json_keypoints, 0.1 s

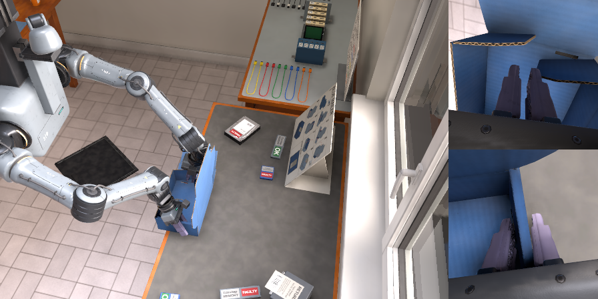R 596 -154 782, 48 -19 -86, -4 -98 20, 23. L 572 71 823, -21 1 -98, 98 -4 -21, 12. Base. Camera 910 -1064 2310, -11 66 -74, 99 17 0
{"right": {"points": [538.0, -131.1, 884.8, 596.6, -132.8, 777.9, 594.9, -175.4, 786.5]}, "left": {"points": [597.0, 69.3, 940.5, 587.5, 70.0, 819.8, 555.9, 71.3, 826.6]}, "base": [0.0, 0.0, 0.000]}

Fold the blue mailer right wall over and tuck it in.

{"right": {"points": [535.0, -131.2, 866.4, 596.8, -135.1, 761.5, 594.9, -175.7, 770.1]}, "left": {"points": [595.4, 70.3, 938.7, 585.7, 70.9, 817.9, 553.7, 72.2, 825.0]}}
